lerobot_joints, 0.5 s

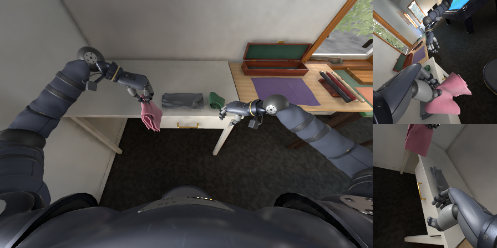R joints 28 59 -39 118 69 -55 -8, 468 -202 932, 5 7 -100, 64 76 8, 35, tips 15 22 124, 21 72 125, 4 71 125, -13 72 121, -28 74 109. L joints 54 49 -43 98 103 -80 -48, 498 172 1039, 0 -14 -99, -3 99 -14, 4, tips 17 -32 125, 20 -51 126, 3 -50 126, -13 -47 121, -28 -49 109. Torso joints 739. Base. Head 0 57. Camera 117 -1 1437, 55 0 -84, 0 -100 0
{"right_j1.pos": 28.3, "right_j2.pos": 59.4, "right_j3.pos": -38.7, "right_j4.pos": 117.7, "right_j5.pos": 69.2, "right_j6.pos": -55.4, "right_j7.pos": -8.1, "right_grip.pos": 36, "right_thumb_x.pos": 15.0, "right_thumb_y.pos": 21.9, "right_thumb_z.pos": 124.1, "right_index_x.pos": 20.8, "right_index_y.pos": 71.8, "right_index_z.pos": 125.2, "right_middle_x.pos": 3.8, "right_middle_y.pos": 71.5, "right_middle_z.pos": 125.1, "right_ring_x.pos": -12.8, "right_ring_y.pos": 71.8, "right_ring_z.pos": 121.5, "right_little_x.pos": -27.6, "right_little_y.pos": 73.7, "right_little_z.pos": 109.1, "left_j1.pos": 54.0, "left_j2.pos": 48.6, "left_j3.pos": -43.3, "left_j4.pos": 98.4, "left_j5.pos": 103.2, "left_j6.pos": -80.0, "left_j7.pos": -48.4, "left_grip.pos": 4, "left_thumb_x.pos": 16.8, "left_thumb_y.pos": -31.9, "left_thumb_z.pos": 125.4, "left_index_x.pos": 20.3, "left_index_y.pos": -51.3, "left_index_z.pos": 125.9, "left_middle_x.pos": 3.1, "left_middle_y.pos": -50.2, "left_middle_z.pos": 126.3, "left_ring_x.pos": -12.8, "left_ring_y.pos": -47.3, "left_ring_z.pos": 121.5, "left_little_x.pos": -27.8, "left_little_y.pos": -48.9, "left_little_z.pos": 109.3, "t1.pos": 739.1, "forward.pos": 0.0, "left.pos": 0.0, "turn_left.pos": 0.0, "pan.pos": 0.0, "tilt.pos": 57.0}

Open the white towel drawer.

{"right_j1.pos": 28.2, "right_j2.pos": 59.6, "right_j3.pos": -38.6, "right_j4.pos": 118.0, "right_j5.pos": 69.2, "right_j6.pos": -55.4, "right_j7.pos": -7.9, "right_grip.pos": 36, "right_thumb_x.pos": 15.0, "right_thumb_y.pos": 22.0, "right_thumb_z.pos": 124.1, "right_index_x.pos": 20.7, "right_index_y.pos": 71.4, "right_index_z.pos": 125.3, "right_middle_x.pos": 3.8, "right_middle_y.pos": 71.4, "right_middle_z.pos": 125.0, "right_ring_x.pos": -12.8, "right_ring_y.pos": 71.9, "right_ring_z.pos": 121.5, "right_little_x.pos": -27.6, "right_little_y.pos": 73.7, "right_little_z.pos": 109.1, "left_j1.pos": 53.9, "left_j2.pos": 48.9, "left_j3.pos": -43.2, "left_j4.pos": 98.8, "left_j5.pos": 103.4, "left_j6.pos": -80.0, "left_j7.pos": -48.2, "left_grip.pos": 0, "left_thumb_x.pos": 17.1, "left_thumb_y.pos": -53.4, "left_thumb_z.pos": 118.3, "left_index_x.pos": 19.3, "left_index_y.pos": -38.5, "left_index_z.pos": 120.7, "left_middle_x.pos": 4.1, "left_middle_y.pos": -44.1, "left_middle_z.pos": 122.8, "left_ring_x.pos": -12.7, "left_ring_y.pos": -47.6, "left_ring_z.pos": 121.4, "left_little_x.pos": -27.7, "left_little_y.pos": -49.4, "left_little_z.pos": 109.3, "t1.pos": 739.1, "forward.pos": -7.4, "left.pos": 0.0, "turn_left.pos": -0.2, "pan.pos": 0.0, "tilt.pos": 57.0}
